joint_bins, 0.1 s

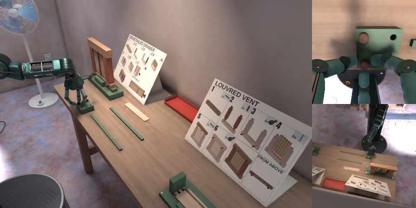R joints 38 13 75 39 -81 99, 430 -184 48, 0 0 -100, -77 -64 0, 27, tips 0 -21 152, 19 11 152, -19 11 152. Torso joints 770. Base. Camera -231 -1141 737, 69 48 -55, 56 -83 -1

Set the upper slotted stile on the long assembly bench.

127 127 135 127 123 133 49 128 128 128 128 128 128 128 128 128 128 128 128 128
